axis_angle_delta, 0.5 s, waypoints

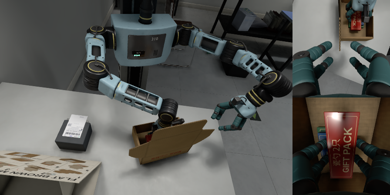R 524 -11 52, 0 5 -100, 100 3 0, 47, tips 19 -31 131, 19 33 131, -19 32 131, -19 -31 131. L 600 175 244, 0 -50 -87, -100 -3 1, 34, tips 19 25 131, 19 -25 131, -19 -25 131, -19 26 131. Base. Camera 855 -255 770, -61 25 -75, 26 96 11

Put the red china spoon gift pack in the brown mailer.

right position: 0.0 0.1 0.1; gripper: 6.2; thumb: 0.0 -0.9 0.0; index: 0.0 0.7 0.0; middle: 0.0 0.8 0.0; ring: 0.0 -0.8 0.0
left position: 0.0 0.0 0.0; rotation: 0.30 0.25 0.92 0.7; gripper: 3.4; thumb: 0.0 0.0 0.0; index: 0.0 0.0 0.1; middle: 0.0 0.0 0.0; ring: 0.0 0.0 0.0
base: 0.0 0.0 0.0
